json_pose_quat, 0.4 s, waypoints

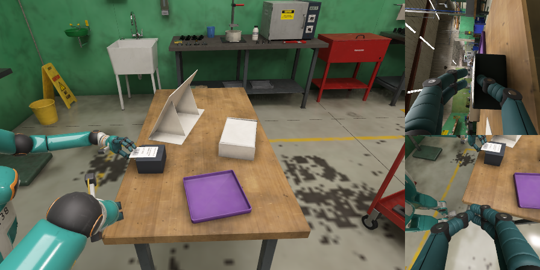R 372 -190 1031, 12 64 -76, 98 -18 0, 0, tips 0 -5 145, 12 4 147, -12 4 146. L 535 254 877, 51 -86 0, 0 0 -100, 16, tips 0 16 146, 12 -16 147, -12 -17 146. Base. Camera 399 -634 1495, 41 74 -54, 87 -50 -2
{"right": {"position": [0.372, -0.190, 1.031], "rotation": [0.223, -0.721, -0.600, -0.266], "gripper": 0.000, "thumb": [0.000, -0.005, 0.145], "index": [0.012, 0.004, 0.147], "middle": [-0.012, 0.004, 0.146]}, "left": {"position": [0.535, 0.254, 0.877], "rotation": [0.186, -0.185, 0.682, -0.682], "gripper": 0.016, "thumb": [0.000, 0.016, 0.146], "index": [0.012, -0.016, 0.147], "middle": [-0.012, -0.017, 0.146]}, "base": [0.000, 0.000, 0.000]}

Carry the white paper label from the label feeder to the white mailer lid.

{"right": {"thumb": [0.000, -0.002, 0.144], "index": [0.012, 0.002, 0.146], "middle": [-0.012, 0.003, 0.146]}, "left": {"gripper": 0.000, "thumb": [0.000, 0.006, 0.146], "index": [0.012, -0.009, 0.147], "middle": [-0.012, -0.009, 0.147]}}
